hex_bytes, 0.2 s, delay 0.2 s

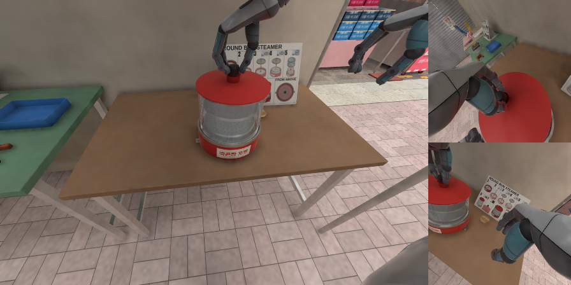R 421 173 431, -17 98 -5, -30 0 96, 54, tips 21 21 153, 34 95 155, 9 96 154. L 62 183 489, -1 100 0, 100 1 -6, 26, tips 21 -35 154, 34 -82 155, 9 -81 155. Base. Camera 491, 0 73 69, 100 0 0

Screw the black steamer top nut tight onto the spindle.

8008008008008008008978008008008008008008008008007F480080B7FF803A0CEE480876F7D57F78397EC7FE83D7E4800800800
